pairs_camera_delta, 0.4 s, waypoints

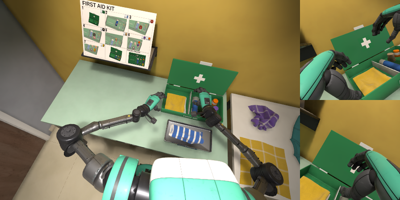R 287 -22 950, -20 -11 97, 12 -99 -9, 54, tips 15 12 124, 21 81 125, 4 82 125, -13 82 121, -28 84 109. L 78 21 968, 53 13 84, -38 92 11, 73, tips 15 -3 125, 21 -90 125, 4 -90 125, -13 -92 122, -28 -92 108. Base. Camera 1019, 5 -48 -87

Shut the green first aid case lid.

R: position x=+21 y=-55 z=-11 rotation rx=+0.1 ry=+7.3 rz=+0.2 index index_x=+0 index_y=+1 index_z=+0 middle middle_x=+0 middle_y=+0 middle_z=+0 ring ring_x=+0 ring_y=+0 ring_z=+0 little little_x=+0 little_y=+0 little_z=+0 | L: position x=-41 y=-4 z=-9 rotation rx=-0.5 ry=+1.9 rz=+3.8 thumb thumb_x=+0 thumb_y=+0 thumb_z=+0 index index_x=+0 index_y=+0 index_z=+0 middle middle_x=+0 middle_y=+0 middle_z=+0 ring ring_x=+0 ring_y=+0 ring_z=+0 little little_x=+0 little_y=-1 little_z=+0 | base forward=+0 left=+0 turn_left=+0.0
